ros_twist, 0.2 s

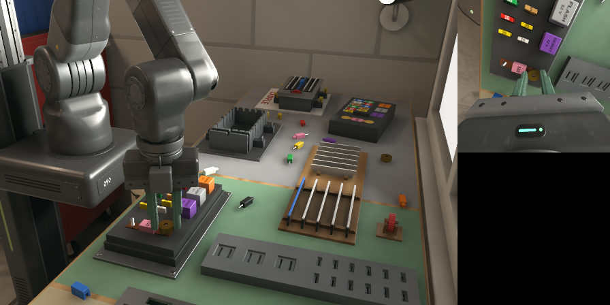R 410 -251 62, 0 0 -100, 91 41 0, 24. Base. Camera 697 -773 466, -29 85 -43, 95 33 0

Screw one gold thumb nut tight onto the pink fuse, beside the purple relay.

twist: {linear: {x: 0.003, y: -0.002, z: 0.001}, angular: {x: -0.02, y: -0.05, z: -1.61}}
gripper: {position: 0.000}
cmd_vel: {linear: {x: 0.000, y: 0.000}, angular: {z: 0.00}}
